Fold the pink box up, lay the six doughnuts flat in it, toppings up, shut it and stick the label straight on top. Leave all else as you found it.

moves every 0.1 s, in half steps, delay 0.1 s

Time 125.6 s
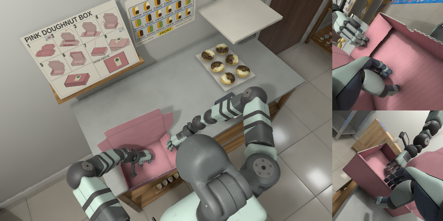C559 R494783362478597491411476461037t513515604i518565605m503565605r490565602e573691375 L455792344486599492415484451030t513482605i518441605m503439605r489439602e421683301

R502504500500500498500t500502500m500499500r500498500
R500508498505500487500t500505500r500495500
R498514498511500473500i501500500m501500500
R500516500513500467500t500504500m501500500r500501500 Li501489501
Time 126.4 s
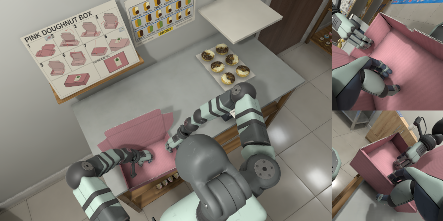C559 R494786362504600502408504460031t513522605i518565605m503566605r490564602e561685376 L455792344486599492415484451031t513482605i518440605m503438605r489439602e421683301

R507512503504500489500t500503500i500499500 Li500490501
R509510504503500493500t500503500i500499500m500499500r500499500 Lm501500500
R511508504t500503500
Rt500503500i500499500r500499500 Li500493501
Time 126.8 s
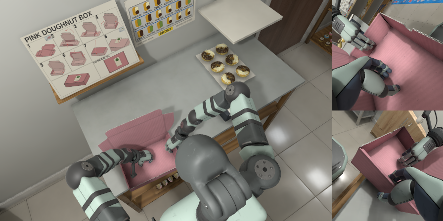C559 R495788363512599506409513460028t513526605i518566606m503566605r490565602e556683375 L455791344486599492415484451032t513482605i518437605m503439606r489439602e421683301

Rt500504500m500499500 Li500495502m499500500
Rr500499500 Li500497502
Rt500504500i500499500r500499500 Li500497501
Rm501500500 Li500498500
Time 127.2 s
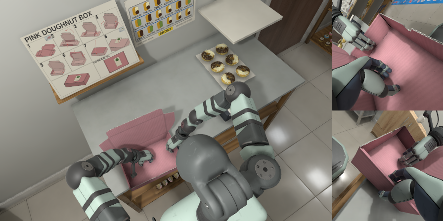C559 R495788363512599506409514460024t513530605i518566606m503567605r490565602e556683375 L456791344487599492414485451033t513482605i518436607m503439606r489439602e421683300

Rt499504500
Rt499504500r500499500 Li499499500
Rt500504500i500499500r500499500 Li499500500
Rt501503499i500497500m500498500
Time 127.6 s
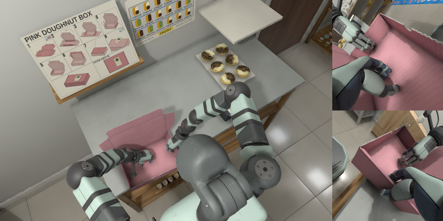C559 R496788363512599506409514460021t512534605i518567606m504568605r490566602e556683375 L456791344487599492414485451033t513482605i518436606m503439606r489439602e421683301

Rt502513493i500490498m500495499r500498500 Li500501500
Rt504525485i499482496m500490498r500496499
Rt505531479i499477494m500488497r500494499 Li500502500
Rt504529481r500494499
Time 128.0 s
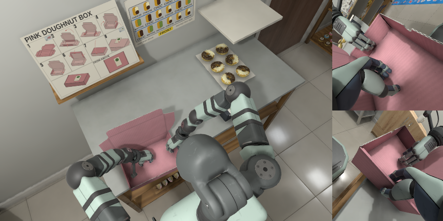C559 R496788363512599506409514460015t513538603i518565605m504566605r489565602e556683375 L456791344487599492414485451032t513482605i518437606m503439606r489439602e421683301

R502502500 Li500502500
Rm500492498r500495500 Li500503500
Rt504522485i500484495m500493498r500496500 Li500501500
Rt504522486
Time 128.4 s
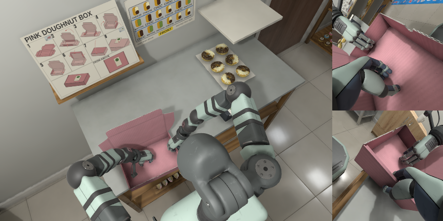C559 R497789364513599506409514461002t513545600i517559604m503560604r489560601e557684375 L456792345486599492414484451031t513482605i518439605m503439606r489439602e421683301

Ri500483495r501495499
Rt504523485
Lm501500500
hold
hold
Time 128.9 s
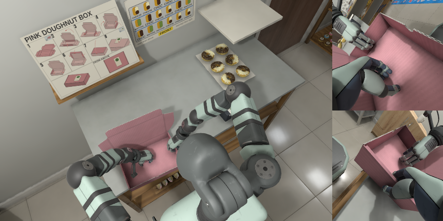C559 R496789363512599505409514460001t513545601i517558604m503559604r490559602e557684375 L456792345486599492415484451030t513482605i518440605m504440605r489439602e421683301

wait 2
R497498496
hold
Lm499500500
R497498496t504523486i500483495m500493499r500495499
Lm499499500
Li500499501
Rt504525484i499482494m501492497 Lm500499500
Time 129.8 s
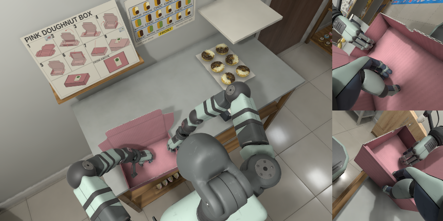C559 R496789363513599506409514460001t513544602i518558604m503559604r490559602e556684375 L456792345486599492415484451030t513482605i518440605m503440605r489439602e421683301

R498506498
R498516498 Li500498501
R498524498
R498530500
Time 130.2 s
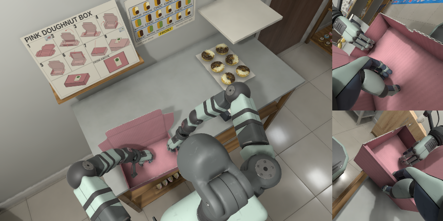C559 R496789363512599505409513460001t513543602i517556604m504557604r490558601e556684375 L456792344486599492415484451030t513482605i517440605m503439605r489439602e421683301

Rt505531480r500497500 Li501498500
Li501497500
hold
Rt505532478r500497499
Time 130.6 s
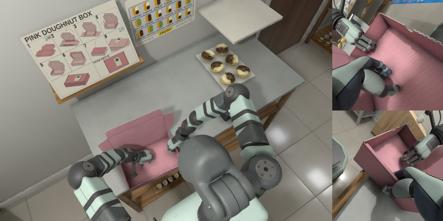C559 R495791363511599505409513460001t513542603i517555603m504556602r490556601e555686375 L456792344486599492415484450031t513482605i517440605m503439605r489439602e421683301

hold
Lm500501500
Rt505531480i500486496m499496500r500497500
R502512500t505529482i500487496 L494506493i501497501m501501500
R502504502t504527483i500488497m500497500 L496504493
R509504512t504526484i500489497e508504500 L505504503498496500500
R518506527502500498500t504525485 L516504517498490500500m500499500
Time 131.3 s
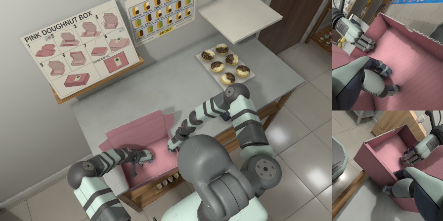C559 R495790363512599505409513460001t513542603i518555604m504556604r490556602e555685375 L456791344486599492415484450031t513482605i518439605m504440605r489439602e421683301

R533506548502498498500t503524486 L530504535498484502500
R544506564502496498500t503523487 L543504550498478502500
R548506574 L549504557500476502500i500495501e537526529
R548506574500498498500 L547504558500476502500i500494501e539530529
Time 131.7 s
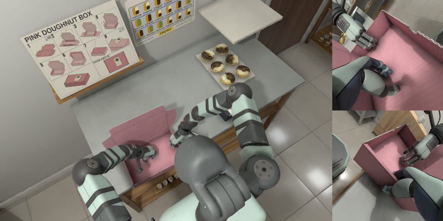C559 R500790371512599506410513458001t513543603i518556604m504557604r490557602e559685376 L461792351487599490421483441029t513482605i518442605m504439605r489439602e425685305

R547506570500496498500 L546504556500476500500
R545506568502496498500 L546504556500476500500i499493501
R545506570502496498500 L547504558500476500500i499492502m499500501
R547506570502496498500t503522488i499489497 L547504558500476502500i499491502
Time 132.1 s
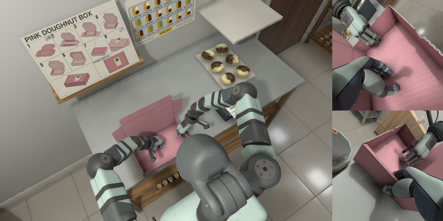C559 R509790386512599506412513455001t513543603i518556604m504557604r490557602e563685376 L472792364489599488433483428029t513482605i518442605m504439605r489439602e434690310

R547506570502496498500 L547504558498474502500i500490501
R545506568502496498500 L546504556498476500500
R538506557 L538504547500480500500i501490500
R529506543502498498500 L529504533500486500500i501490500
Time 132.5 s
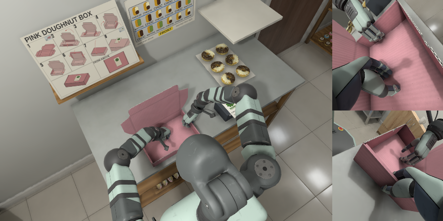C559 R517790401511599507414513451001t513543603i518556604m504557604r490557602e563687376 L482792377491599485447483417030t513482605i517441605m503440605r489439602e448695316

R519506523 L515504515500492500500i501491501
R510506508 L505504503
hold
Li500495501
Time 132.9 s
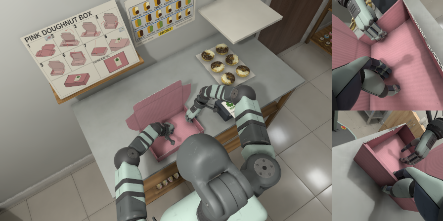C559 R521790407511599507414513450001t513543603i518556604m504557604r490557602e562689375 L486791382493599485453484413032t513482605i518437605m503440606r489439602e454697317

R500500500500500500500 L500500500500500500500
Li500496501
L500500498
Li500496500
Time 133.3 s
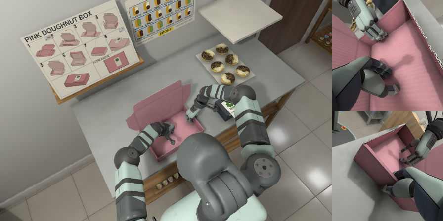C559 R521790407511599506414513450001t513542603i518556604m504557604r489557602e563689375 L486791383493599486453484413031t513482605i518437606m503440606r489439602e454697317

Li500497500
hold
R500498498500500500500 L500498498500500500500i500498500
Li500499500
hold
Li501500500
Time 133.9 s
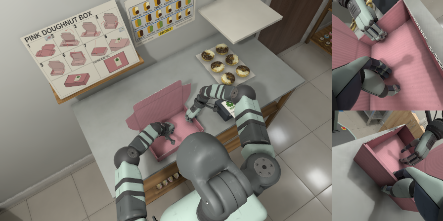C559 R521790407511599506415512450001t513542603i518556604m504557604r489557602e563689375 L486791383493599486453484413032t513482605i518437606m503440606r489439602e453697317

Rt503520489i500490497 Li501500500
Rt501509496i500495499m500498500r500498500 Lt500504500i500497500m501496500r500496500
Rt500499500i499500500m500501500r500501500 Lt500507500i499494500m501492500r500493500
Ri500501500 Lt500510500i499491500m500490500r500490500
Ri500501500m500501500r500501500 Lt500511499i500488499m500489499r500489500
Rt500500499i500501500m500501500r500501500 Lt500511500i500484499m500488500r500489500
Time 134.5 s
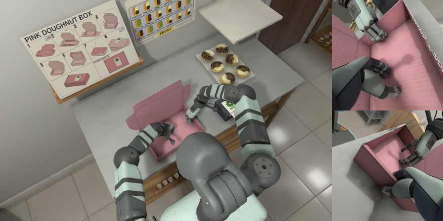C559 R521790407511599506414513450005t513540604i517557604m504558604r489558602e563689376 L486791383493599486453484413044t513489605i517432606m504433606r489432602e453697317

Rt500499499i500502500m500502500r500503500 Lt500511500i500482498m500485499r500489500
Rt500493499i500506500m500506500r500506500 Lt500511500i500482497m500482499r500489500
Rt500483500i500510501m500510501r500508500 Li500491498m500483498
Rt501474499i500513501m500512501r500510500 Li500502501m500486498
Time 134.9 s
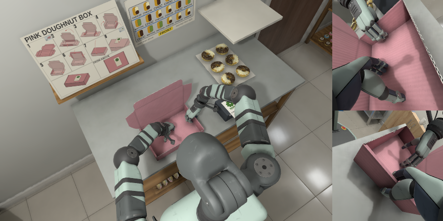C559 R521790407511599506414513450011t512536603i518560604m504561604r489561602e563689376 L486791383493599486453484413075t513503605i518411604m503419605r489418602e453696317

Rt500476500i500513501m500513501r500511500 Lt500501500i500506503m500490499
Rt500483500i500512500m499512500r500511500 Lm500495500
Rt500489501i500512500m499512500r500511500 Lm500497501
Rt500490501i500511499m500511500r500511500 Lm500499501
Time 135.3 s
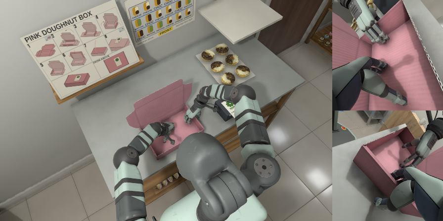C559 R521790407511599506414513450053t513510604i518576606m504576605r489574602e563689375 L486791383493599486453485413081t513507604i518414605m503408604r489414602e453696317

Rt500489501i500510498m500511499r500511500 Lm500500501
Rt500489500i500510496m500511497r500510499 Lm500501501
Rt500490499i500510495m500513495r500510496 Lm500502501
Rt500490497i500511493m500512493r500509495 Lm500502501
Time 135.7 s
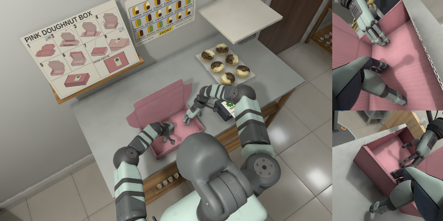C559 R521790407511599506414513450081t513497605i518590604m503590604r489588602e563689375 L486791383493599487453485413081t513507604i518416606m503409605r489414602e453696317

Rt500490496i500511493m500511493r500511494 Lm500503500
Rt500490495i500509493m500508494r500509494 Lm500504500
Ri500505497m500504497r500505497
Ri500501500m500501500r500501499 Lm500505501
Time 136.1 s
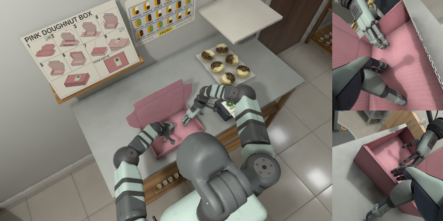C559 R521790407511599506414513450081t512484601i518603595m503604596r489601596e563689375 L486791383493599487453485413081t513507604i518416606m503410604r489414602e453696317

Rt500499499i500499501m500498501r500499501 Lm500506501
Ri500497502m500497502r500498502
Ri500497502m500497502r500497502 Lm500506501
Rt501501500i500497502m500497502 Lm500505501
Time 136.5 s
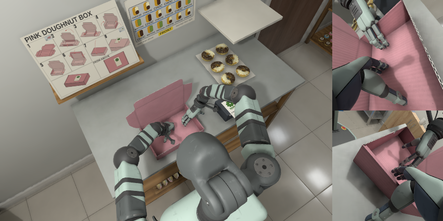C559 R521790407511599506414513450081t513481599i518603595m503604596r489602595e563689376 L486791383493599487453485413080t513507604i518416606m503413605r489414602e453696317

Ri500497502m500497502r500497501 Lm500505501
Rt501500500i500497502m500497502 Lm500505501
Ri500497502r500499501
Rm500498502
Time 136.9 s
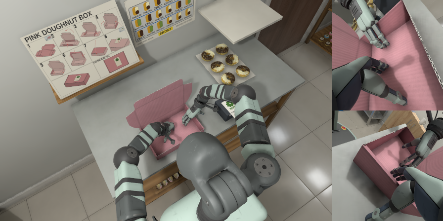C559 R521790407511599506414513450081t514482599i518599598m503600599r489598597e563689376 L486791383493599487453485413079t513507604i518416606m503414605r489414602e453696317

hold
Rt499500500
Rm500499500 L498502492
R505474493502502498500 L501476487496500503500
R512442487 L506440478m501503501
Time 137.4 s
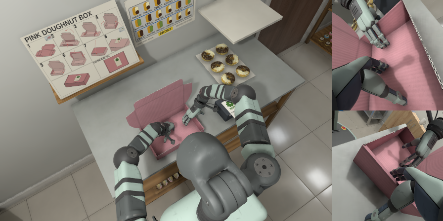C559 R521790407511599506414513450081t513481599i518598599m503598601r489598598e563687376 L486790383493599486453484413078t513507604i518416606m503416605r489414602e452694317

R515418483 L507414476m500499500
R512412479 L507406474m500497500
R504410479500506502500 L493408469502498500500
R494412479499514504500 L475416458504498499500e445434471
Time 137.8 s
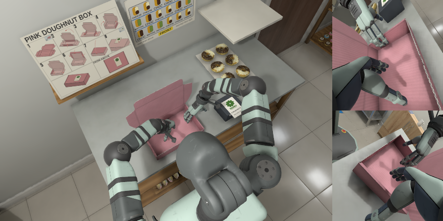C559 R523775404512599507414514451081t513481599i518598599m503598600r489598598e569674375 L488775379492599485453483413078t513507604i518416606m503417606r489414602e448681317

R483414477499522506500 L459424449505496497500e430446459
R474414475500528508500 L447430442505494497500
R470414472498532511500e552470477 L442430438507494496500
R470414472499532513500e552480477 L444430438507494496500
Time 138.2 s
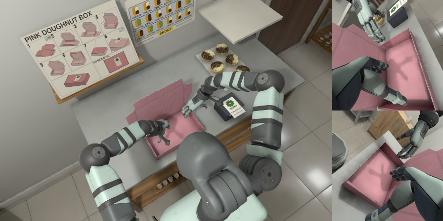C559 R520756400508600506407509465081t513481599i518598599m503598600r489598598e580662370 L480758369494599489456487411079t513507604i518416606m503415606r489414602e433667307

R472414473500532510500 L444432438507494496500
R472414473500532510500 L444432438507494496500
R472416473498532511500 L442432438507494496500
R470414474499532513500 L442432438505494497500
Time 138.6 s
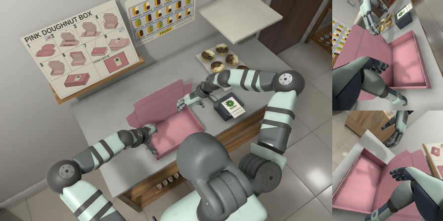C559 R514737394500600504401501489081t513481599i518598599m503598600r489598598e591656364 L467742356497600495460495408079t513507604i518416606m503415606r489414602e418656290

R470414474500532512500 L442432438505494497500
R472416471500532510500 L442430438508494498500
R472416471498532511500 L444432438508494498500e467496388
R472414473498532511500 L444432438507494496500
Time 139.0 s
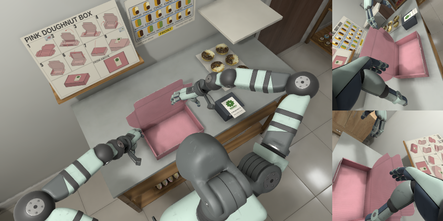C559 R507719389493600505401492514081t513481599i518598599m503598600r489598598e597651358 L454727343499600501464501407079t513507604i518416606m503415606r489414602e409650267

R472414473500532510500 L443432440507494496500
R472416473500532510500 L443432440505494497500
R479442480500522508500 L442432438506494499500
R492476491499510504500 L444432438508494498500
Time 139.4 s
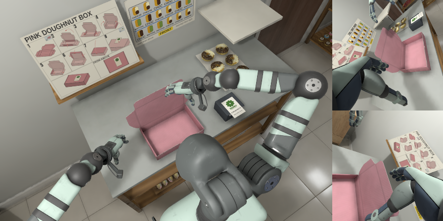C559 R500700383486599507409484537081t513481599i518598599m503598600r489598598e596643352 L442712331502600507469507405079t513507604i518416606m503415606r489414602e404653242

L445432442507494496500
L445432444507494496500e502550440
Re499506506 L445430442506494499500e499552455
L445432440506494499500e501542467
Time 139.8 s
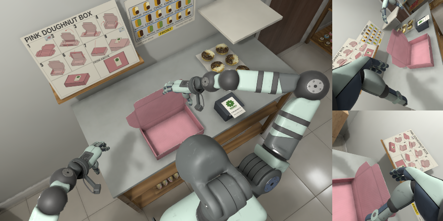C559 R499697382484599507411483541081t513481599i518598599m503598600r489598598e596641351 L429697318504599514473514405079t513507604i518416606m503415606r489414602e404663223

L462452457504496499500
L486478482502498500500
hold
hold
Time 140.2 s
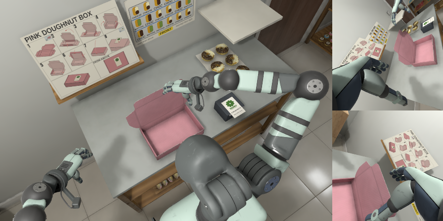C559 R499697382484599507411483541081t513481599i518598599m503598600r489598598e596642352 L421687309505598518476518405079t513507604i518416606m503415606r489414602e405669218

hold
hold
R503498495
R505498497 L501498496
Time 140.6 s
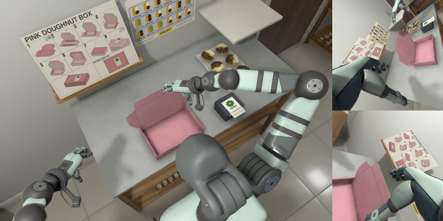C559 R499697382484599507411483541081t513481599i518598599m503598600r489598598e596642352 L421687310504598517477518404079t513507604i518416606m503415606r489414602e405669218

hold
hold
L502498500
hold
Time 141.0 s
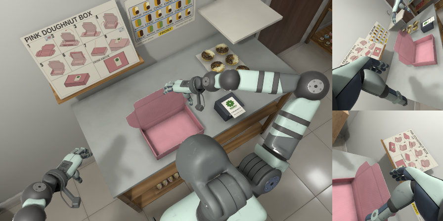C559 R500697382484599507411483541081t513481599i518598599m503598600r489598598e596642352 L420687309504598517477518404079t513507604i518416606m503415606r489414602e405669218

B500499500
B500493502
B501484504
B501474507
B502464510
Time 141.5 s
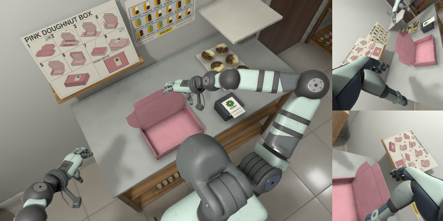C559 R500697383485599507410483541081t513481599i518598599m503598600r489598598e599642354 L422687310505598518477518404079t513507604i518416606m503415606r489414602e407669219

B503455513
B503449514
B503444515
B503440517
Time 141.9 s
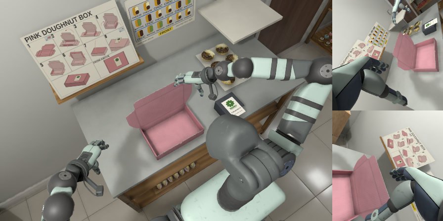C559 R514697395484599506409483537081t513481599i518598599m503598600r489598598e615642372 L439687319503598517481518403079t513507604i518416606m503415606r489414602e430669228

B504438518
B504438518
B503439517
R502500500 B503441516
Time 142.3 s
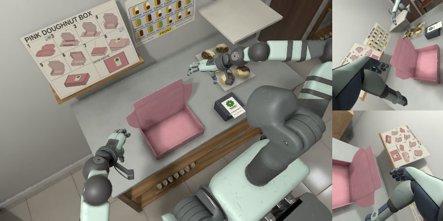C559 R529697410484599505407483532081t513481599i518598599m503598600r489598598e631642392 L458687330503598518487518403079t513507604i518416606m503415606r489414602e455669238

B503445515
B503451514
B502459512
B502467509
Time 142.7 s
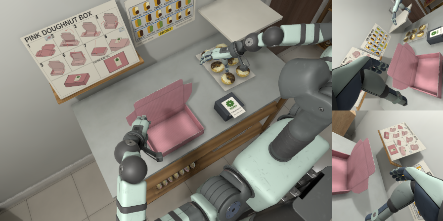C559 R541697423483598504406483528081t513481599i518598599m503598600r489598598e641642406 L473687339502598517490518402079t513507604i518416606m503415606r489414602e470669246

B501476506
B501486504
hold
hold
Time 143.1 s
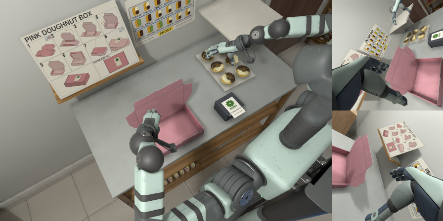C559 R547697429483598504405483526081t513481599i518598599m503598600r489598598e647642415 L481687345501598517493517402079t513507604i518416606m503415606r489414602e480669251

hold
hold
hold
hold
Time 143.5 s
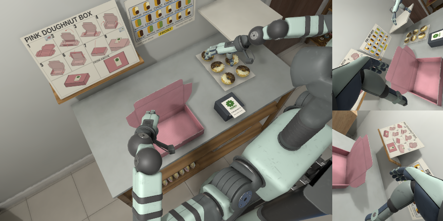C559 R545697428484599504405483526081t513481599i518598599m503598600r489598598e646642415 L479687343502598518493518402079t513507604i518416606m503415606r489414602e479669251

hold
hold
hold
R502500498 L502500498
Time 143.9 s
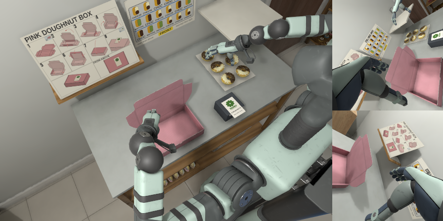C559 R546697429483599504405483526081t513481599i518598599m503598600r489598598e647642415 L480687344501598518493518402079t513507604i518416606m503415606r489414602e479669251

R502504500 L502504498
R504514499e498514500 L504512499e500514502
R504522499e498526500 L504522499e500524502
R502530500e498534500 L502530500e500530502
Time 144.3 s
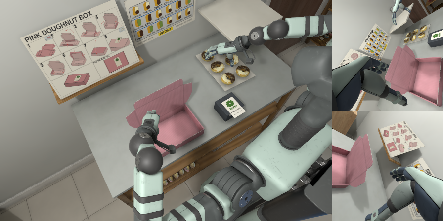C559 R546699429483599504405483526081t513481599i518598599m503598600r489598598e647643415 L480688344501598518493518402079t513507604i518416606m503415606r489414602e479670251

R502536498e498538500 L502536500e500536502
R502546498e498542500 L502544500e500544500
R502550500e496546503 L502552498e500548500
R502548500e496546503 L502548498e500546500
